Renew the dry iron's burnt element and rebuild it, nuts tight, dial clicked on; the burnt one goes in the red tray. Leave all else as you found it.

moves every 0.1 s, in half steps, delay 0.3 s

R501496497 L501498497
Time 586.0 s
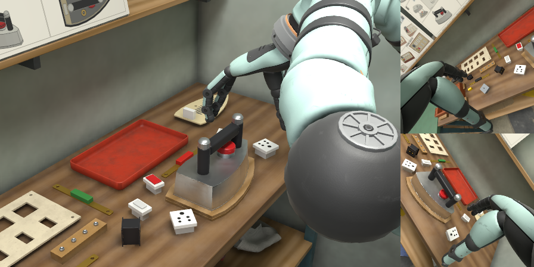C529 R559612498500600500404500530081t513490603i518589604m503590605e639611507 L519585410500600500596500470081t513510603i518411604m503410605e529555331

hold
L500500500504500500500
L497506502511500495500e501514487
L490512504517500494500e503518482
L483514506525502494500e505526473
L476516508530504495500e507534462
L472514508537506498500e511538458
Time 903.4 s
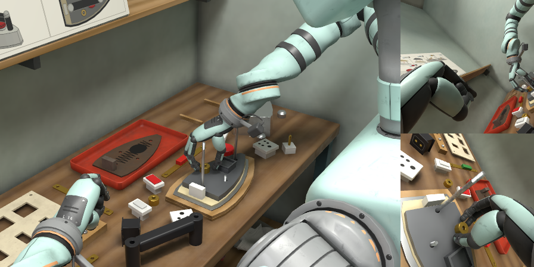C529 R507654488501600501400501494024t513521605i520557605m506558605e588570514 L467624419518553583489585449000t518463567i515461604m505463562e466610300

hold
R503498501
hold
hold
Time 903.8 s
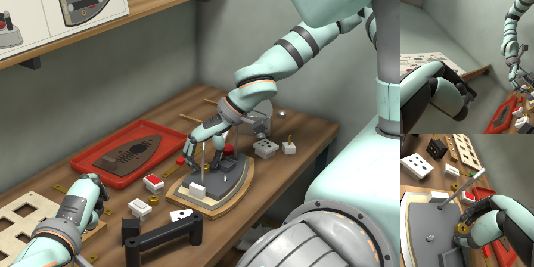C529 R507654489500600500400500491024t513521605i520557605m506558605e588570514 L467624418518553583489585449000t518463567i515461604m505463562e466610300

hold
R503498501500502500500t500506500i500496500m500495500
R501498502501504502500
R502496499501508502500m500495500
R502496499500514500500t500500499i500496501m500496500
R502498499500526500500t500504499i500499500m500499499
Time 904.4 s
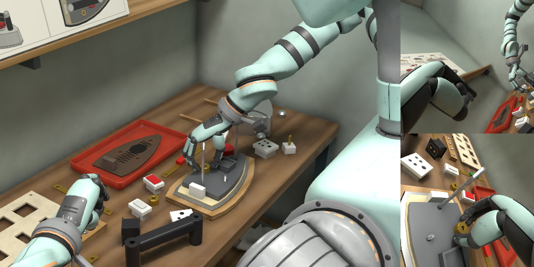C529 R507654489500600500400500492020t513523605i520556605m506556605e588570514 L467624418518553583489585449000t518463567i515461604m505463562e466610300

R502498499500544500500t501511497i499496499m499496498
R502498499500572500500t502517495i498494497m499494497
R502498499500596500500t503518494i498493497m499493497e444510497
R499496498500608500500
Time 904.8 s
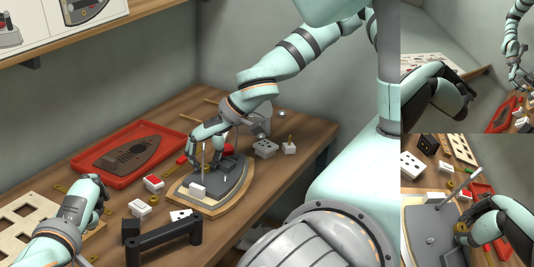C529 R507654489500600500400500508016t512524605i521553606m506552605e588573515 L467624418518553583489585449000t518463567i515461604m505463562e466610300

R499496498502610499500i499493498
R499496498503610501500m500495498
R497496499503610501500
R498496501502610499500
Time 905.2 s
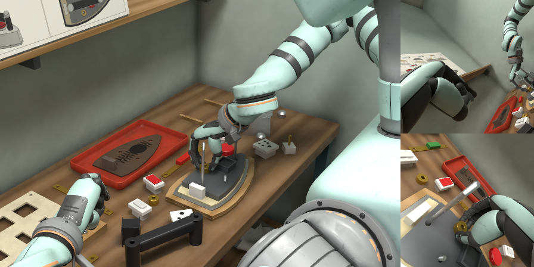C529 R507654489500600499431501572013t511526604i519553605m505551604e573575513 L468624418518553583489585449000t518463567i515461604m505463562e466610300

R500496500501610497500
R500496500501610497500
R501498502502610499500
R499500503502612499500
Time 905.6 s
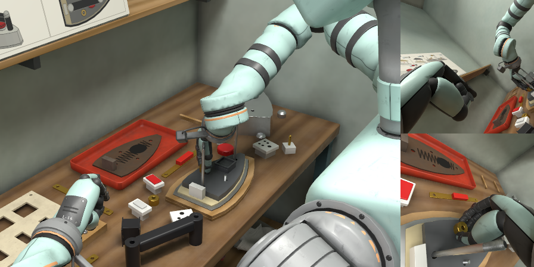C529 R507654489499600499506501600013t510526604i520552605m505551604e556577506 L467624418518553583489585449000t518463567i515461604m505463562e466610300

R500500500501612497500
R501500502500610500500
R501498502500610500500m500492497e505554508
R501498502500610500500
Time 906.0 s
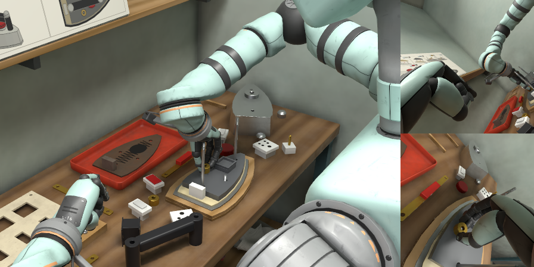C529 R507654489500600500578500562013t509526604i520552605m505552605e549583503 L467624418518553583489585449000t518463567i515461604m505463562e466610300

R502498503498610501500
R502498503498610501500
R504498502500610500500
R504498502500610500500
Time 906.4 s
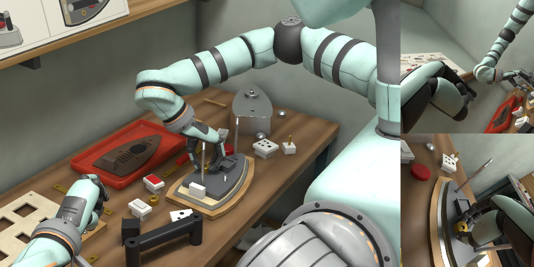C529 R507654489500600500599500485013t510527604i520553605m505552605e552595506 L467624418518553583489585449000t518463567i515461604m505463562e466610300

R504498502499610503500e569592511
R504498502499610503500
R504498502498612501500
R503498501498612501500
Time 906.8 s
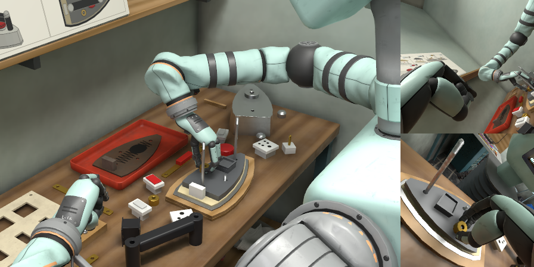C529 R507654489501600501555500417013t511527604i520553605m505552605e565612510 L467624418518553583489585449000t518463567i515461604m505463562e466610300

R504498500498602501500e564582474
R504498500498564501500
hold
R502498499501504502500
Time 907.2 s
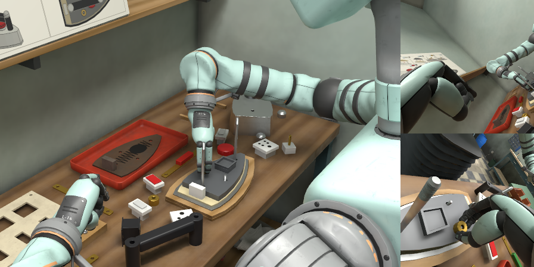C529 R507654489501600500476501403013t511527604i520553605m505551605e581631507 L467624418518553583489585449000t518463567i515461604m505463562e466610300

hold
hold
R503494501500484500500t502510498i499495499m500495498
R503492501500462500500t501503499i500498499m500498499
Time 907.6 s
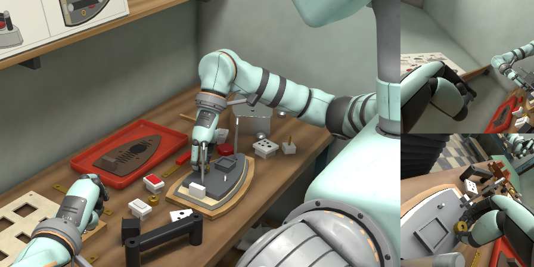C529 R507654489500600500458500409013t511527604i520553605m505552605e583633506 L467624418518553583489585449000t518463567i515461604m505463562e466610300

R503490498500430500500t500499500i500500499m500501500
R503486498500402500500t499499500i500501500
R502488499500390500500t500499500i500502500m500502500
R502492499500390500500t500498499i500502500m500502499
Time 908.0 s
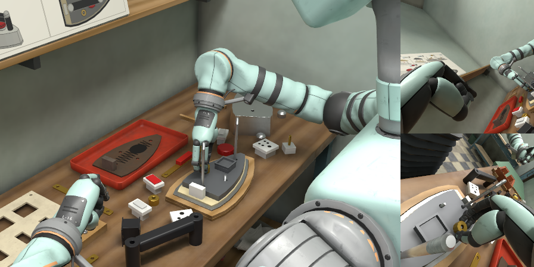C529 R507654489500600500477500403015t512526604i520554605m505552605e578626508 L467624418518553583489585449000t518463567i515461604m505463562e466610300

R502494499500390500500m500502499e425416490
R502494499501388502500m500502500
R502496499500388500500t500498500m500502500
R502496499500388500500t501499501m500502501
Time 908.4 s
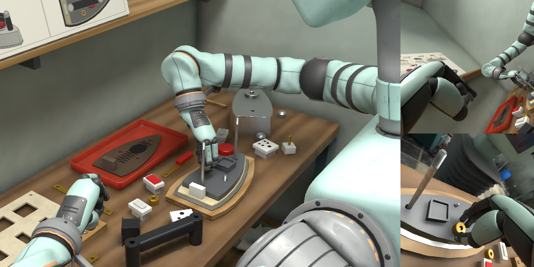C529 R507652489500600500555500417019t511524604i520556605m505554605e562606510 L467624418518553583489585449000t518463567i515461604m505463562e466610300

R502496499501388502500t501499501
R503496498501388502500
R503498498500388500500t501500500e483454485
R502498499500388500500
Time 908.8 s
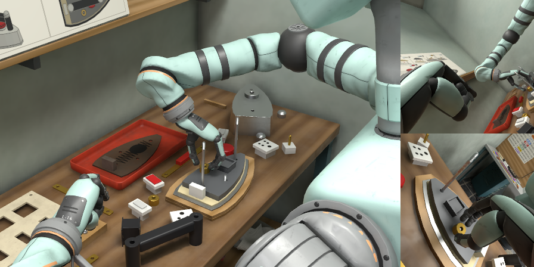C529 R507652489500600500599500486022t512522604i520557605m505557605e551590505 L467624418518553583489585449000t518463567i515461604m505463562e466610300

R503498501500388500500
R503496501500388500500e523468509
R502496499500390500500
R503498501500390500500
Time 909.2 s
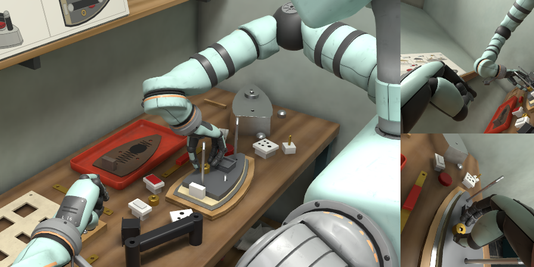C529 R507652489500600500575500566023t512522604i520557605m505557605e550579503 L467624418518553583489585449000t518463567i515461604m505463562e466610300

R503496501498390501500
R503496498498390501500
R503496498498390501500
R503498501498390501500
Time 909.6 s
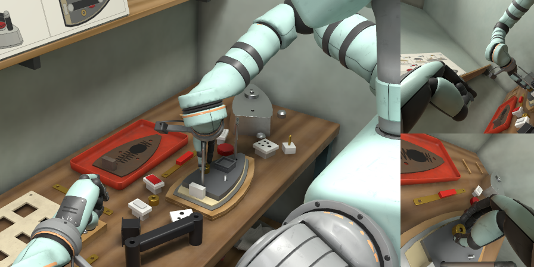C529 R507652489501600500500500600023t513522604i520557605m505557605e560573508 L467624418518553583489585449000t518463567i515461604m505463562e466610300

R504498502498390501500
R504498502498390501500
R503504501497390502500
R501510502497398502500
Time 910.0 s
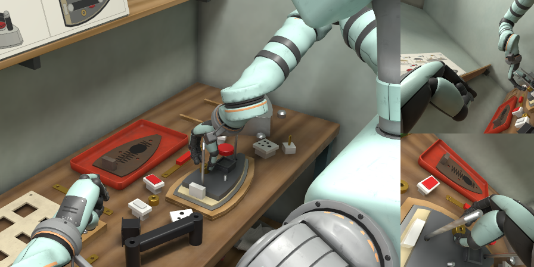C529 R507652489501600501425501566023t513522604i520557605m505557605e579573514 L467624418518553583489585449000t518463567i515461604m505463562e466610300

R498504504497438502500
R498496504497480502500
hold
hold
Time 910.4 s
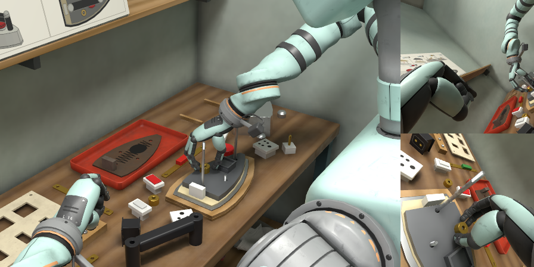C529 R507654489501600501400501495023t513522604i520557605m505557606e589571515 L467624419518553583489585449000t518463567i515461604m505463562e466610300

hold
hold
R500498500t500504500i500496500m500494499
R500498500500504500500
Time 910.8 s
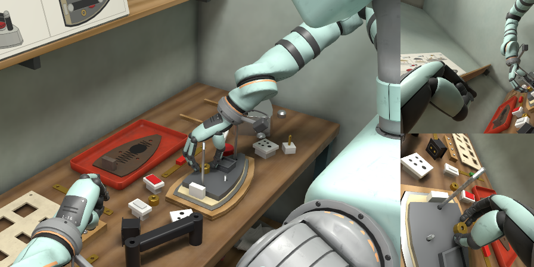C529 R507654489500600500400500491023t513522604i520557605m505557606e589571514 L467624418518553583489585449000t518463567i515461604m505463562e466610300

R502498499500510500500t500504500m500495500
R502498499500514500500t500499500i500496500m500497500
R502498499500526500500t500504499i500499500m500499500
R502498499500544500500t501510497i499497499m500497498
R502498499500572500500t502516495i499495498m500495497
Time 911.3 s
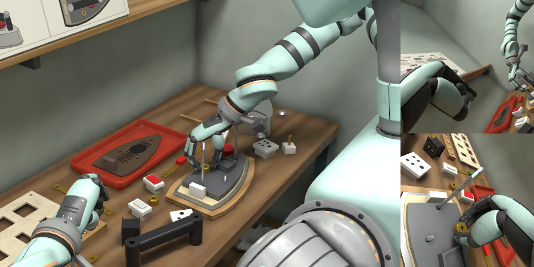C529 R507654489501600500400501496017t512524605i520554605m505553605e589572515 L467624418518553583489585449000t518463567i515461604m505463562e466610300

R502498499501596502500t503516495i499494498m500494497e440512495
R501496497503608501500i499493498
R499496498502610499500m499494498
R499498498502610499500
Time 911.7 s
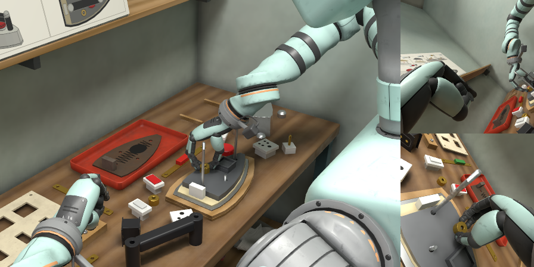C529 R507654489501600499408501538014t511526604i520553605m506551604e583575515 L468624419518553583489585449000t518463567i515461604m505463562e466610300

R499496498502610499500
R500496500502610499500
R500498500502610499500
R500498500502610499500t505516495m500495498
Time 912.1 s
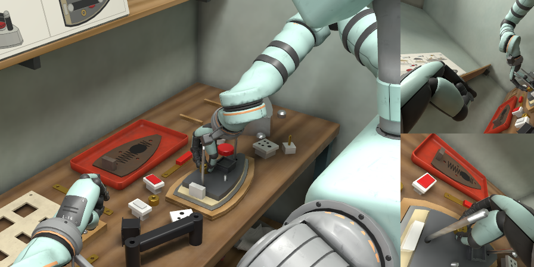C529 R507654489500600499466501594013t511525604i520552605m505551604e564576510 L467624418518553583489585449000t518463567i515461604m505463562e466610300

R500498500502610499500
R498500501501610497500t503516495
R500500500501610497500e477544491
R501500502500612500500
